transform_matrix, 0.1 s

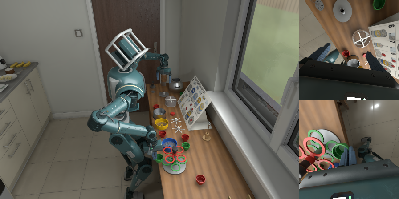R 176 -442 86, 12 0 -99, -99 1 -12, 3. L 349 303 233, 0 1 -100, 77 -64 -1, 110. Base. Camera 80 -1322 1057, 7 85 -53, 99 -10 -3
right matrix: -0.009 -0.993 0.121 0.176 -1.000 0.009 0.003 -0.442 -0.004 -0.121 -0.993 0.086; gripper: 0.003
left matrix: 0.637 0.771 -0.001 0.349 0.771 -0.637 0.007 0.303 0.005 -0.005 -1.000 0.233; gripper: 0.110
base: 0.000 0.000 0.000

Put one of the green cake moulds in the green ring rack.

right matrix: -0.013 -0.993 0.121 0.180 -1.000 0.013 0.001 -0.442 -0.003 -0.121 -0.993 0.086; gripper: 0.000
left matrix: 0.637 0.771 -0.001 0.349 0.771 -0.637 0.007 0.303 0.005 -0.006 -1.000 0.233
